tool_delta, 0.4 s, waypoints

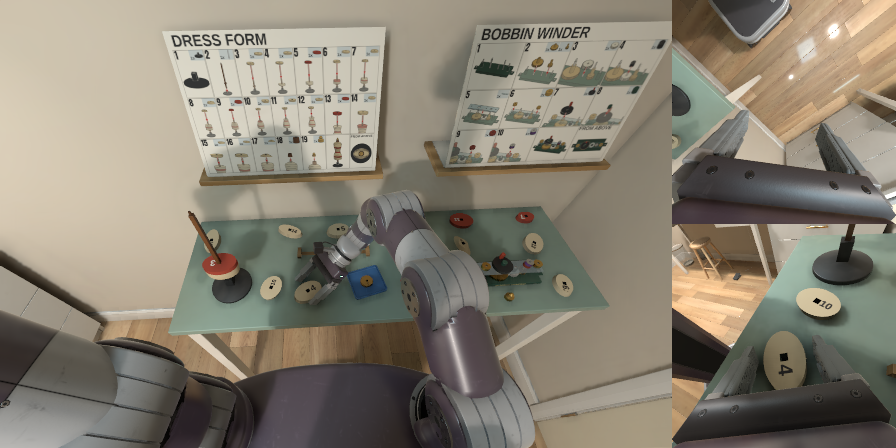R -82 762 380, -68 60 -43, -53 1 85, 76. L -488 533 72, -4 100 0, -72 -2 -70, 94. Base. Camera 784, 0 77 63, 100 0 0

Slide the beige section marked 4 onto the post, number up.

R500500500500500500476 L501500500500499501500 B500500500
